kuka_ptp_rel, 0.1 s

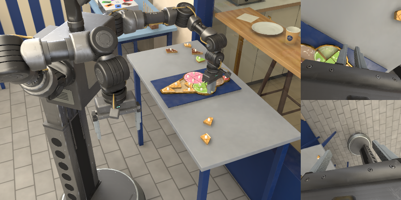R joints 158 44 -137 116 -80 42 -164, 410 -379 1285, 0 0 -100, -77 -64 0, 110. L joints 88 47 -107 84 -72 0 -81, 544 414 928, 0 1 -100, -47 -88 -1, 20. Torso joints 821. Base. Camera 778 -1008 1945, -30 73 -61, 93 36 -3

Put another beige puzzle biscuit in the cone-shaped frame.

L: PTP_REL {A1 -0.33, A2 -2.73, A3 0.75, A4 0.44, A5 -0.63, A6 -0.51, A7 3.13}
